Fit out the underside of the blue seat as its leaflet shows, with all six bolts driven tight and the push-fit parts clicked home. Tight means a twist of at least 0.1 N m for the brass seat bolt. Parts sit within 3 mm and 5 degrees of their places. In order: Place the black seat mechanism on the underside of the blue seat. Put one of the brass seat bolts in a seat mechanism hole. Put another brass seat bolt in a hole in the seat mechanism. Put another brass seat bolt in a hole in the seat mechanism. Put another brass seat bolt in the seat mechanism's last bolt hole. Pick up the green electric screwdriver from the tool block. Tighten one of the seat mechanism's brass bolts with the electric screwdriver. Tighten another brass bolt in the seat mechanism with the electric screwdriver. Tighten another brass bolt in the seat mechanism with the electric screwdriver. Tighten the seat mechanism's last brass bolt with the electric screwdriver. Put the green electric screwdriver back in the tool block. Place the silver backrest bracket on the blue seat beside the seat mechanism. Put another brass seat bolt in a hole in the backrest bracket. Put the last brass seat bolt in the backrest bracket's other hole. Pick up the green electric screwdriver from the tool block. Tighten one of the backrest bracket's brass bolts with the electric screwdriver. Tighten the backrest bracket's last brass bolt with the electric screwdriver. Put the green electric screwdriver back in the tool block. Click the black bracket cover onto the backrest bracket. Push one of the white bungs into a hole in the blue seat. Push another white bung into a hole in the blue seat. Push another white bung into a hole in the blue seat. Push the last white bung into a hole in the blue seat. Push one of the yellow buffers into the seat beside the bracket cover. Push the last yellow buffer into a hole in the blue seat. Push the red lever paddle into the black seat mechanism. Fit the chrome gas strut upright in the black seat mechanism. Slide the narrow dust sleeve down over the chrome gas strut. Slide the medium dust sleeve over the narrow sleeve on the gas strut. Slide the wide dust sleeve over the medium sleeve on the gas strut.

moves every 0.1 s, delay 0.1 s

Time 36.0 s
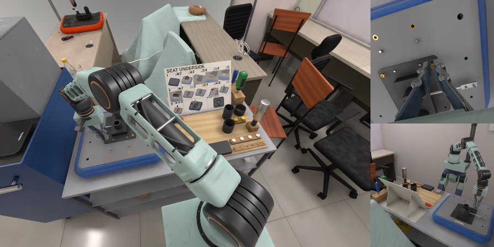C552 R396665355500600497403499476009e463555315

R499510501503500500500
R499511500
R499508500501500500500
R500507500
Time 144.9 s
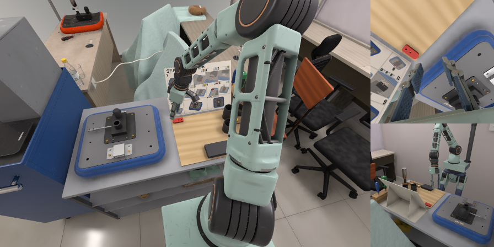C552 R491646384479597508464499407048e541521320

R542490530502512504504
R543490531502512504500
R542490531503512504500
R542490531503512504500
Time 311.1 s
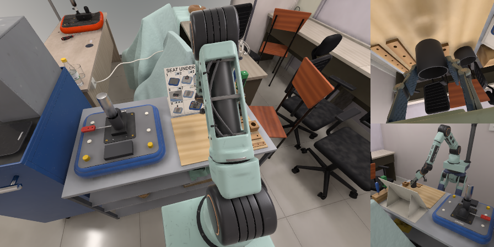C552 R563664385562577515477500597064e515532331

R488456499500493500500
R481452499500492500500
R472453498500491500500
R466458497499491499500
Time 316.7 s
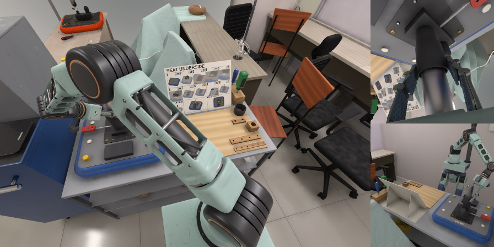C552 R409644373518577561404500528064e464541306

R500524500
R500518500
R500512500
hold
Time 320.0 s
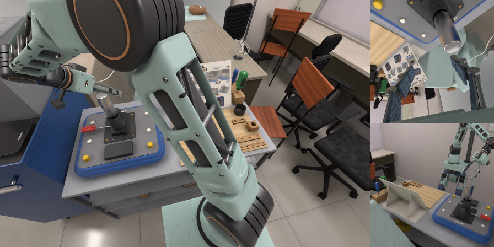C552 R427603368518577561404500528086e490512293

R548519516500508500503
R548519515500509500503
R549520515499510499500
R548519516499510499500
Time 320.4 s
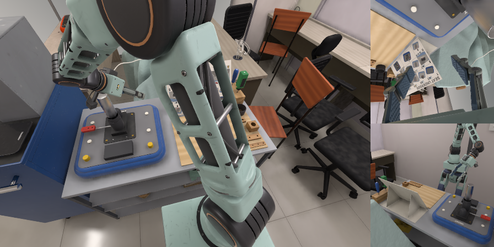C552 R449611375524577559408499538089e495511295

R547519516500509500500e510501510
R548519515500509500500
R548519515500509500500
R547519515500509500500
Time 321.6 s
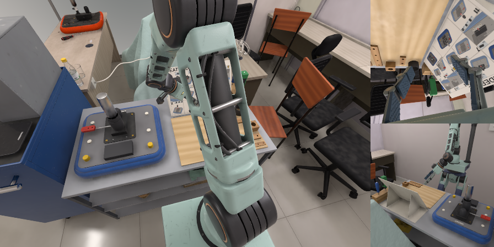C552 R511636395546577544431500573089e504518313

R549519515500509500500e510514522
R548519515501509500500e510515522
R547519515501509500500
R549519516500509500500
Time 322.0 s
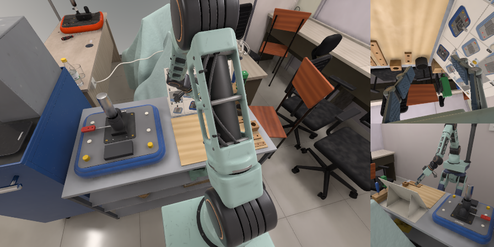C552 R532645402552577537442500582089e509525323

R548519515500509500500
R548518515501509500500
R547518515501509500500
R548518516500509500500
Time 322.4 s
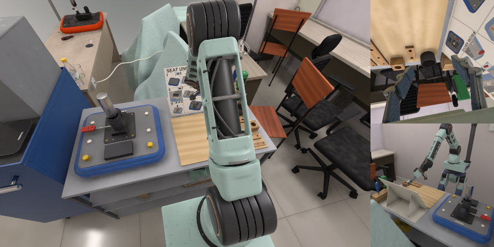C552 R553653409557577529454500589089e516534332

R549519516500509500500e525527521
R548520516501508500500e526528519
R545519515501508500500e525529517
R544519514500508499500e524531516
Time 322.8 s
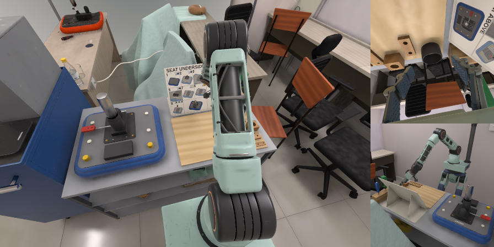C552 R574661416560577521467500594089e527546341

R536518512500507500500
R526518508501505500500
R515514505501503500500
R506507502
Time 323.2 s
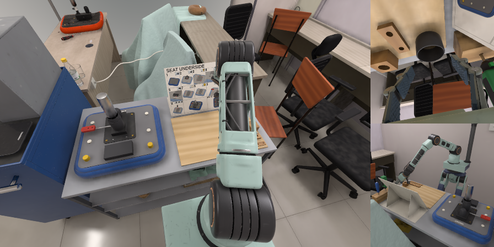C552 R586669420562577515476501597089e533556345

hold
hold
hold
R500509500
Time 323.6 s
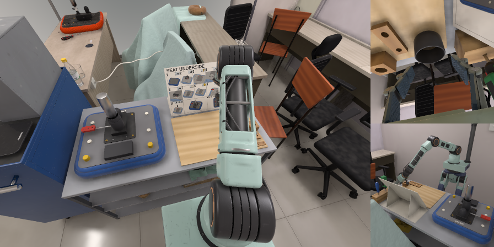C552 R588670421562577514477500597089e534558346

R500518500
R500522501
R500520501
R500515500
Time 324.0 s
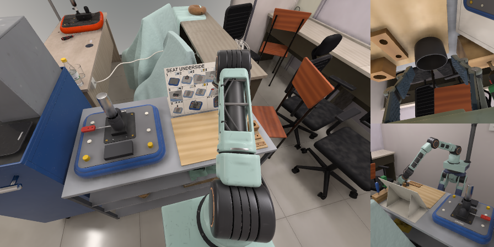C552 R588677421562577514477501597089e534564348

R500510500
R500505500
R500502500
hold
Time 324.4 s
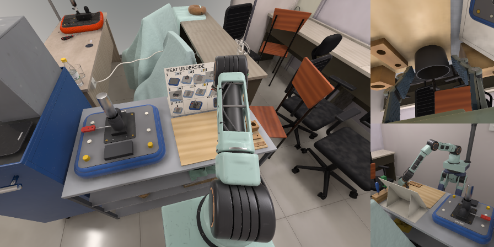C552 R588681421562577514477500597089e533566348

R500500500500500500473
hold
hold
hold
hold
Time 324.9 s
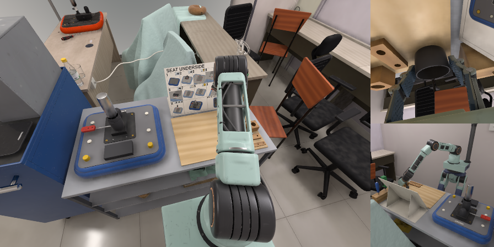C552 R588681421562577514477500597071e533566348

hold
R500499500
R500494500
R500489500
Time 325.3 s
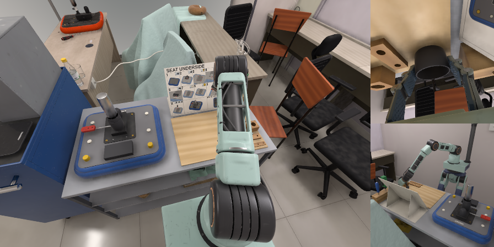C552 R588681421562577514477500597070e533566348

R500483500
R500480500
R500480500
R500483499
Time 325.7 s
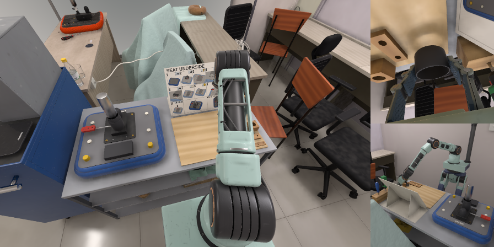C552 R588674421562577515477500597070e533560346

R500490500
hold
hold
hold
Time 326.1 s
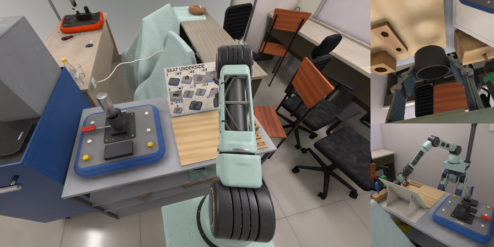C552 R588670421562577514477501597070e533558346

R490492494500498500500e496486495
R478484488500497500500e488474490
R465478482501495500500e479466486
R458478478500495500500e475464482
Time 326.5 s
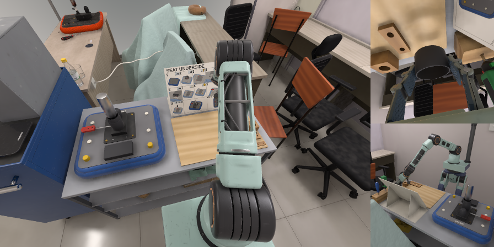C552 R582666417561577517473500596070e528548342

R456478476499495499500e475466480
R455478476499494500500
R455479476499494500500
R454479475499495500500
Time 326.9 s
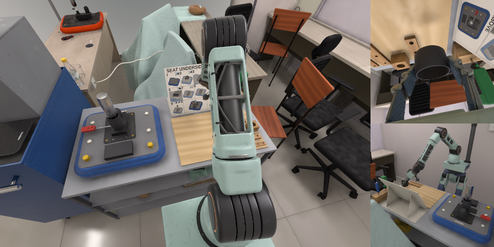C552 R563656407560577524464499593070e517534332

R453480475499495500500
R453480476499494500500
R455480477499494500500
R454480478499495500500e490481476
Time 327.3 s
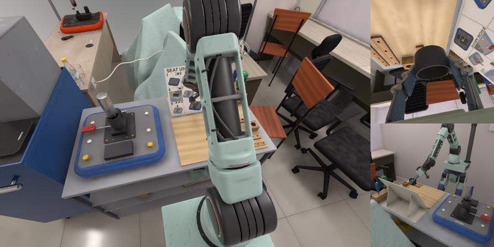C552 R543647396557577529456500590070e509523321

R452480479499494500500
R452480480499494500500
R451480481499494500500
R451480483500495500500
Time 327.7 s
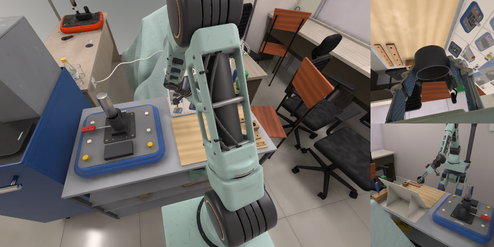C552 R523638387554577533448500585070e505516310

R450480485500494500500
R450480486499494500500
R449480487499494500500
R449480489500494500500
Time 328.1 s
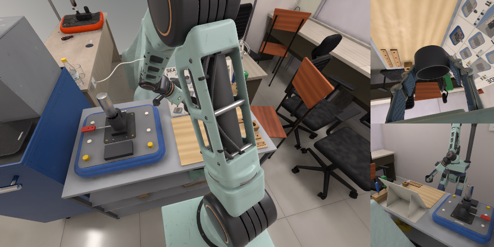C552 R501629380551577538440500580070e501512303

R449480491500494500500
R449480492500494500500e491500495
R449479493500494500500e491502497
R450480494500494500500
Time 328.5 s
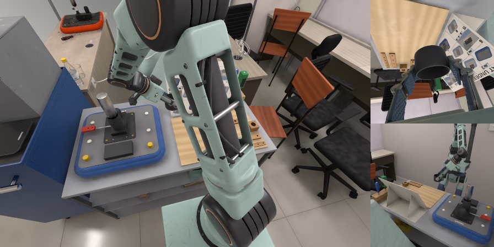C552 R479621376547577542433500574070e497513300

R447480496500493500500
R448481497500494500500
R448481498500494500500
R449481499500493500500
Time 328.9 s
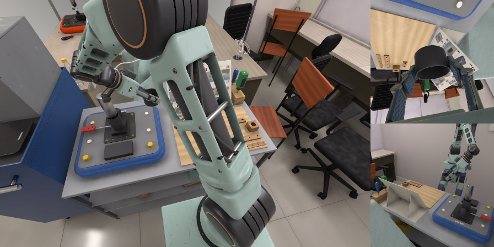C552 R456612374543577546427501568070e489516299

R448481500501493500500
R448482500501494500500
R447483499500494500500
R447485499500493500500
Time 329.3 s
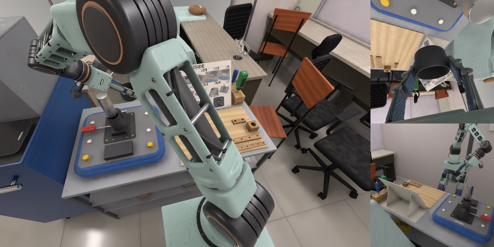C552 R434603374539577550421501561070e479523300

R449488500501493500500
R454492500501494501500
R464500500501495501500e480522503
R476506500
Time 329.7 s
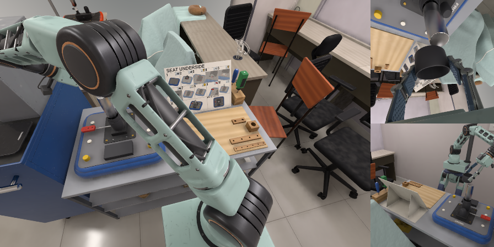C552 R413599373534578553415501553070e468534301

R489506501501498500500
hold
hold
hold
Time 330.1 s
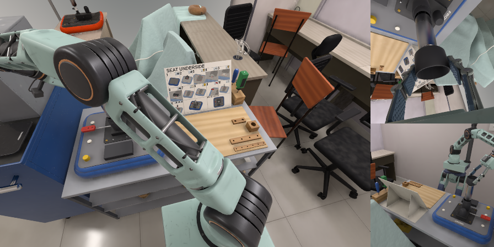C552 R408601374533577555414501551070e466536302

hold
hold
R500514500
R500528500
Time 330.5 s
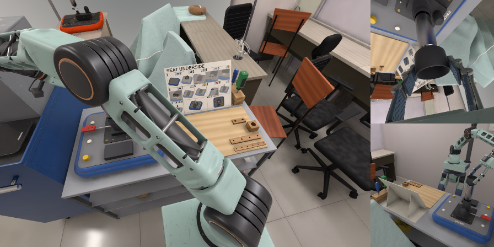C552 R408603374533577554414500551070e465536302

R500536500
R500536500
R500537500
R500538500
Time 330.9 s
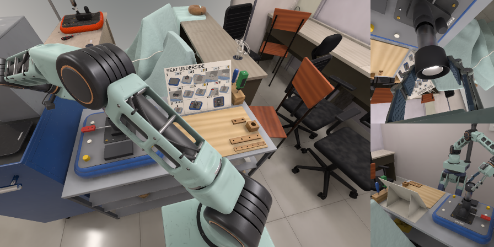C552 R408619374533577554414501552070e463540303

R500538499
R500537499e495514507
R500535500
R500532501
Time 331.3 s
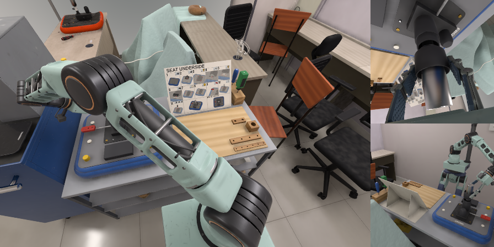C552 R409635373533577554414501552070e461546305

R500525500
R500516500
R500511500
R500509500
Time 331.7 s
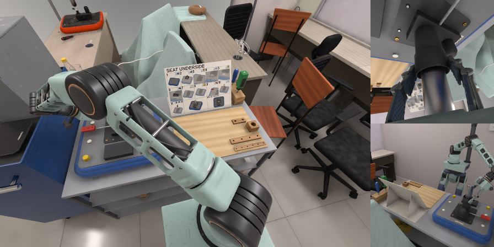C552 R409643373533577554414501551070e459550306

R500506500
hold
hold
hold
R500513499
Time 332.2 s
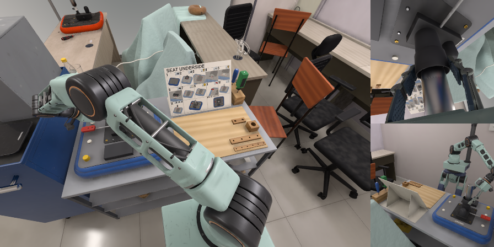C552 R409645373533577555414500551070e458551306

R500526499
R500531500
R500527500
R500520500
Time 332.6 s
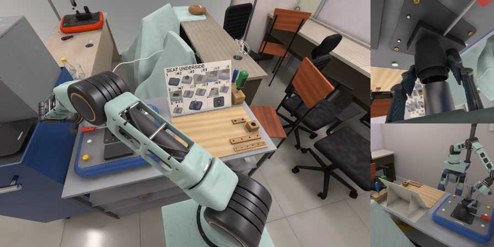C552 R409655373534577554414501552070e456558307

R500513500
R499506500
hold
hold
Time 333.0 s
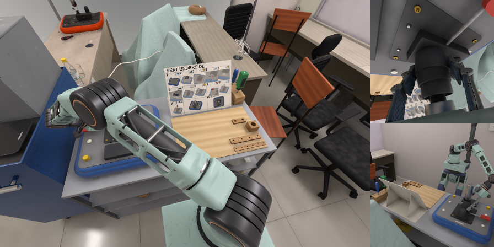C552 R409660373533577555414501551070e455560307

R500502499500500500519
hold
hold
hold
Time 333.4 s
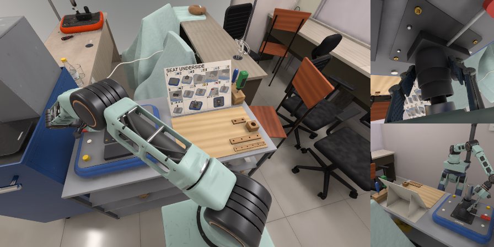C552 R409660373533577554414501551088e455560307

hold
hold
R497494496
R493483489
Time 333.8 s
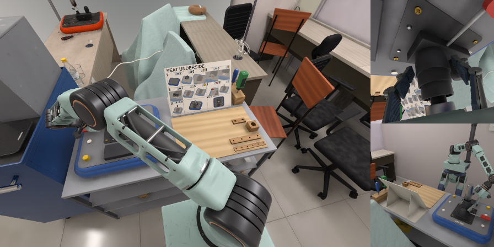C552 R408659372533577554414501552089e455559307

R488474478
R486470469e500483487
R485470462
R485472458
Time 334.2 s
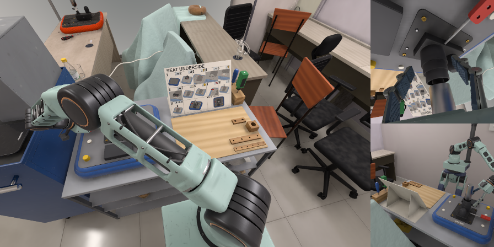C552 R403647360533577555414500551089e454552301

R486476457
R487478459
R489481465
R491486473
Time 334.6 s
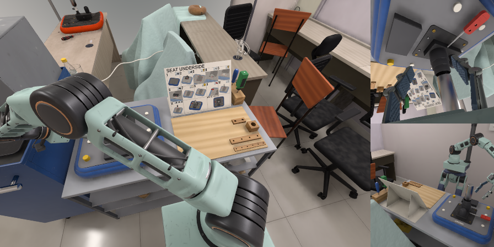C552 R397637343533577555414500551089e453547292

R494492484
R498497494
hold
hold
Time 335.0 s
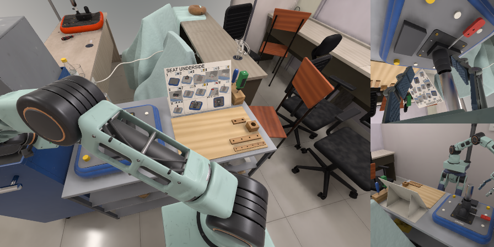C552 R396635338533577555414501551089e452546290

R500500500
hold
hold
hold
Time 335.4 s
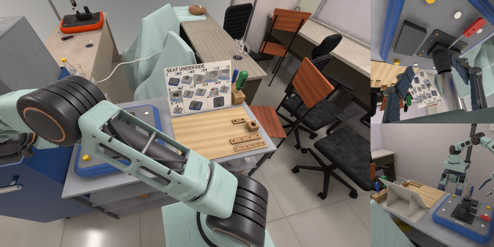C552 R396635338533577555414501551089e452546290

hold
hold
hold
hold
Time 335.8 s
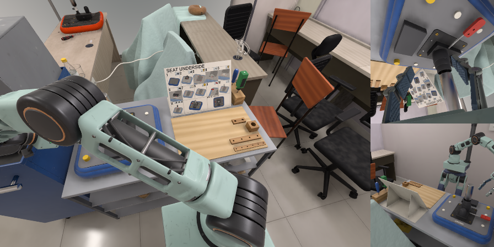C552 R396635338533577555414501551089e452546290

done
